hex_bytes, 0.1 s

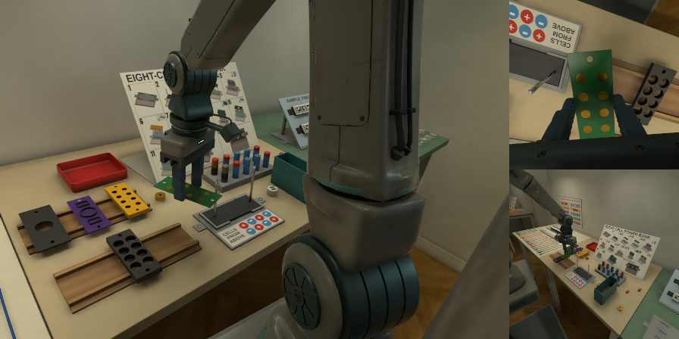R -90 353 543, 0 100 0, -40 0 -91, 48. Camera 1282, 6 48 88, 99 -12 0

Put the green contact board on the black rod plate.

8247AB7CE7FF80371CA82
